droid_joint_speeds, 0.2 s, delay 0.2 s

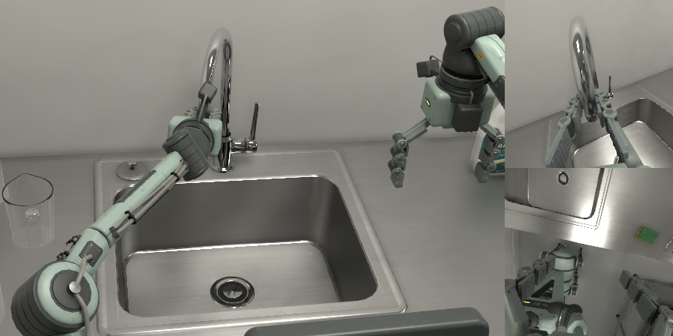R joints 158 17 -141 53 -30 115 -160, 508 -212 1246, 0 0 -100, 0 -100 0, 116. L joints 127 22 -123 68 78 -27 54, 859 84 1149, 92 -23 -31, -24 -97 0, 22. Torso joints 265. Camera -403 255 1959, 79 -17 -59, -16 -98 6

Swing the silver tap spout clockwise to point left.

[0.00, 0.00, 0.00, 0.00, 0.00, 0.00, 0.00, 0.00, -0.12, 0.07, 0.14, -0.18, 0.28, 0.01, -0.47, 0.84, 0.000]
